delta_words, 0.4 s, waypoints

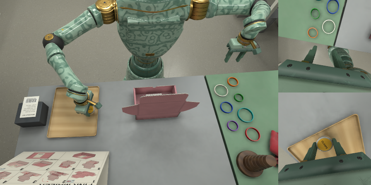R -247 861 328, 1 100 -1, -19 -1 -98, 50. L 497 728 560, 1 99 -12, -100 1 -5, 51. Base. Camera 911, 1 89 45, 100 -2 0

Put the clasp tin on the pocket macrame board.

R right 14 up 59 away 6 tipaway 1 cw 16 close 10 L right 0 B500500500
